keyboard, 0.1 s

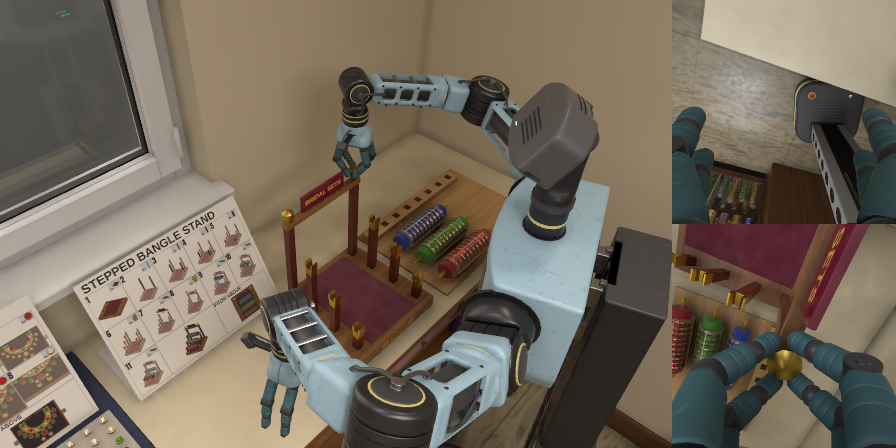R 44 851 1158, 1 100 1, -93 0 36, 3, tips 18 -9 131, 19 10 132, -19 10 132, -19 -9 132. L -75 918 580, 0 100 0, 43 0 90, 112, tips 19 66 131, 19 -66 131, -19 -66 131, -19 66 131. Base. Camera 1174, 0 66 75, 100 0 0

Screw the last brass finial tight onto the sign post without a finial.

R> x3
